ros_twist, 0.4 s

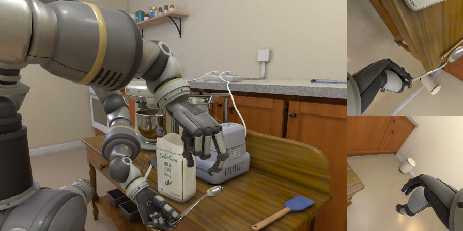R 661 -240 251, 0 0 -100, 87 -50 0, 32, tips 12 17 104, 20 62 105, 5 62 105, -8 34 55, -18 33 50. L 601 -109 53, 82 -57 4, -12 -10 99, 0, tips 13 -34 104, 23 -42 105, 4 -44 104, -9 -36 47, -18 -36 43. Camera 661 -622 408, -12 98 -18, 99 12 -1

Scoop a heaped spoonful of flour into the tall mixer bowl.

right_twist: {linear: {x: 0.000, y: 0.000, z: 0.000}, angular: {x: 0.00, y: 0.00, z: 0.00}}
right_gripper: {position: 0.032}
right_thumb: {thumb_x: 0.000, thumb_y: 0.000, thumb_z: 0.000}
right_index: {index_x: 0.000, index_y: 0.000, index_z: 0.000}
right_middle: {middle_x: 0.000, middle_y: 0.000, middle_z: 0.000}
right_ring: {ring_x: 0.000, ring_y: 0.000, ring_z: 0.000}
right_little: {little_x: 0.000, little_y: 0.000, little_z: 0.000}
left_twist: {linear: {x: -0.158, y: 0.014, z: 0.040}, angular: {x: 0.02, y: 0.00, z: -0.62}}
left_gripper: {position: 0.000}
left_thumb: {thumb_x: 0.000, thumb_y: 0.000, thumb_z: 0.000}
left_index: {index_x: 0.000, index_y: 0.000, index_z: 0.000}
left_middle: {middle_x: 0.000, middle_y: 0.000, middle_z: 0.000}
left_ring: {ring_x: 0.000, ring_y: 0.000, ring_z: 0.000}
left_little: {little_x: 0.000, little_y: 0.000, little_z: 0.000}
